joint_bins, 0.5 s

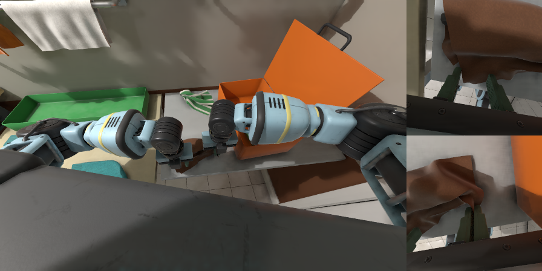R joints 105 14 -98 102 77 -83 72, 418 -4 825, 0 -1 -100, 29 -96 1, 3. L joints 82 38 -80 127 62 -97 102, 350 132 810, 0 0 -100, 29 -96 0, 44. Torso joints 415. Base. Head 9 57. Camera 178 11 1308, 53 9 -84, 16 -99 0

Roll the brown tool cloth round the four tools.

128 128 128 128 128 128 128 0 124 127 125 125 122 132 127 102 128 128 128 128 128 128
